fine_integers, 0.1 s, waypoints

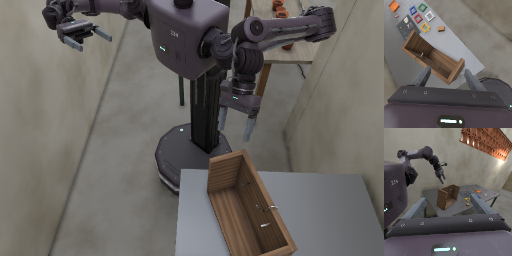R 388 -89 1277, -9 99 -7, 96 11 24, 110. L 302 439 1172, 48 25 -84, -1 -96 -29, 84. Camera 743 684 1825, -45 -42 -79, -68 73 -1
38752,-8895,127734,-10474,-14808,-12818,11000,30160,43868,117152,-27680,1195,-7067,8400

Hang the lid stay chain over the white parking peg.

38779,-8891,127730,-10470,-14813,-12823,11000,30461,44680,117048,-27466,18,-7100,8400
